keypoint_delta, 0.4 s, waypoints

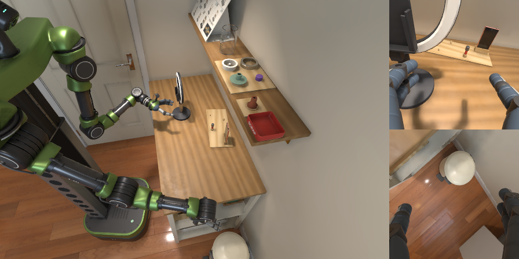R 64 1052 274, 29 95 -5, 89 -29 -35, 126, tips 0 -75 146, 12 74 147, -12 74 147. L -141 922 945, 93 37 9, 13 -10 -99, 108, tips 0 63 145, 12 -62 147, -12 -62 147. Base. Camera 1917, 1 77 64, 100 -1 0

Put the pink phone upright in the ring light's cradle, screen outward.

R500500500500500501500500501 L633558424501444475530445486t500501500i500500500m500500500
